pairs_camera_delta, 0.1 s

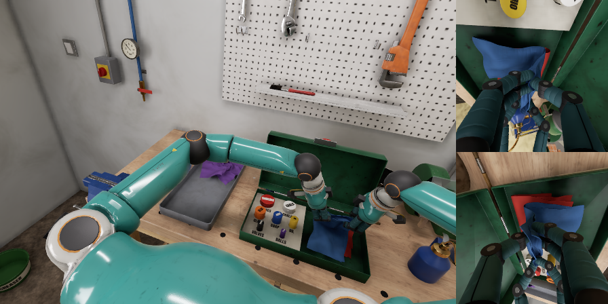R 378 213 738, -9 58 81, -45 70 -55, 0, tips 0 -6 143, 12 7 145, -12 8 145. L 305 194 760, 44 67 60, 26 -74 62, 0, tips 0 6 143, 12 -6 145, -12 -6 145. Base. Camera 665, 5 -83 -55

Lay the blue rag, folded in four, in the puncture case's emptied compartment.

R: position x=-6 y=+10 z=-5 rotation rx=+1.0 ry=-0.2 rz=+0.4 thumb thumb_x=+0 thumb_y=+15 thumb_z=-8 index index_x=+0 index_y=-13 index_z=-6 middle middle_x=+0 middle_y=-12 middle_z=-5 | L: position x=-6 y=+10 z=-5 rotation rx=+1.0 ry=-0.6 rz=+0.2 grip=+1 thumb thumb_x=+0 thumb_y=-16 thumb_z=-9 index index_x=+0 index_y=+13 index_z=-6 middle middle_x=+0 middle_y=+12 middle_z=-6 | base forward=+0 left=+0 turn_left=+0.0
